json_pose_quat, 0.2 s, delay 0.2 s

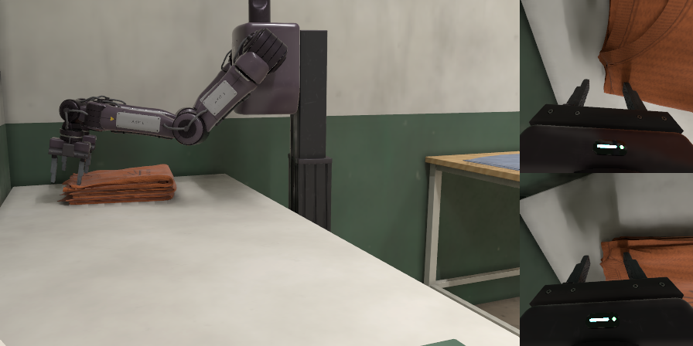R 676 -151 75, 17 1 -99, -98 -8 -17, 62. L 658 70 75, 17 1 -99, -98 -9 -17, 62. Base. Camera 307 1623 341, -15 -97 -16, -99 15 0
{"right": {"position": [0.676, -0.151, 0.075], "rotation": [0.063, -0.733, 0.675, -0.057], "gripper": 0.062}, "left": {"position": [0.658, 0.070, 0.075], "rotation": [0.063, -0.735, 0.673, -0.058], "gripper": 0.062}, "base": [0.000, 0.000, 0.000]}

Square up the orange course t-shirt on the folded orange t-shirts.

{"right": {"position": [0.670, -0.152, 0.082], "rotation": [0.050, -0.734, 0.676, -0.046], "gripper": 0.054}, "left": {"position": [0.654, 0.071, 0.083], "rotation": [0.050, -0.736, 0.674, -0.047], "gripper": 0.054}}
